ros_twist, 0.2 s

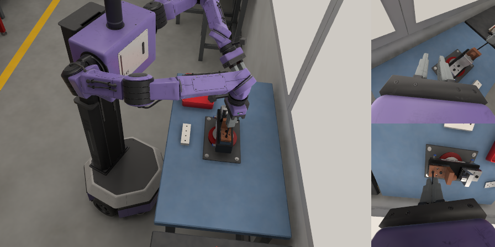R 586 -42 1066, 0 0 -100, -66 75 0, 4. L 537 205 1080, 76 -29 -58, -36 -93 0, 26. Base. Camera 761 -841 1980, -26 59 -76, 87 48 7

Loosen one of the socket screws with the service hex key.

right_twist: {linear: {x: -0.003, y: 0.002, z: 0.000}, angular: {x: -0.02, y: 0.01, z: 2.27}}
right_gripper: {position: 0.000}
left_twist: {linear: {x: 0.000, y: 0.000, z: 0.000}, angular: {x: 0.00, y: 0.00, z: 0.00}}
left_gripper: {position: 0.026}
cmd_vel: {linear: {x: 0.000, y: 0.000}, angular: {z: 0.00}}
